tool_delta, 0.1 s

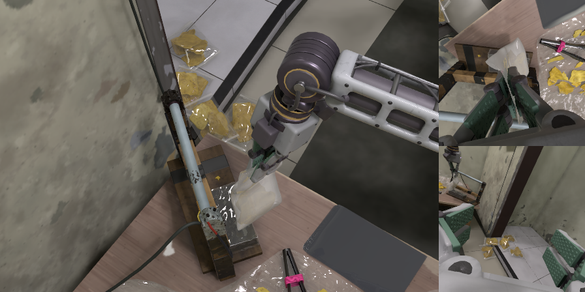R 400 825 1166, -93 7 -35, -35 -12 93, 112. L -25 897 537, -32 94 -10, 63 14 -76, 2. Camera 1091, -9 84 54, 99 11 0

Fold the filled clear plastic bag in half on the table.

R500500500500500500500 L501500501499501548498
